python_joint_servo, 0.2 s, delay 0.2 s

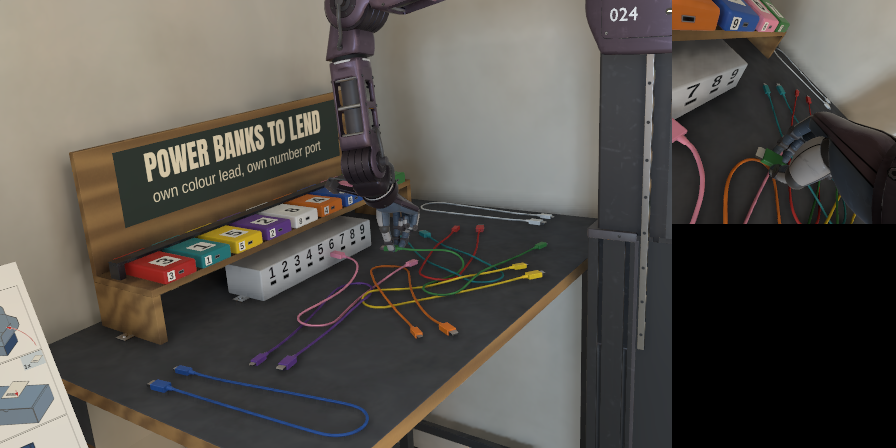R joints 28 84 -108 95 -97 48 15, 41 -458 889, 0 0 -100, -100 3 0, 9, tips 12 28 104, 20 50 105, 6 49 105, -9 35 47, -18 35 43. Torso joints 873. Base. Camera 1119 243 1322, -76 -59 -29, -59 80 -9
arm.servo_j([0.490, 1.459, -1.879, 1.650, -1.687, 0.834, 0.260])
arm.gripper.move(0.009)
arm.move_thumb(0.012, 0.028, 0.104)
arm.move_index(0.020, 0.050, 0.105)
arm.move_middle(0.006, 0.049, 0.105)
arm.move_ring(-0.009, 0.035, 0.047)
arm.move_little(-0.018, 0.035, 0.043)
torso.move(0.873)
base.move(0.000, 0.000, 0.000)

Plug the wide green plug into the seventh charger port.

arm.servo_j([0.484, 1.456, -1.871, 1.582, -1.596, 0.833, 0.182])
arm.gripper.move(0.000)
arm.move_thumb(0.015, 0.043, 0.099)
arm.move_index(0.018, 0.041, 0.102)
arm.move_middle(0.005, 0.044, 0.102)
arm.move_ring(-0.008, 0.035, 0.048)
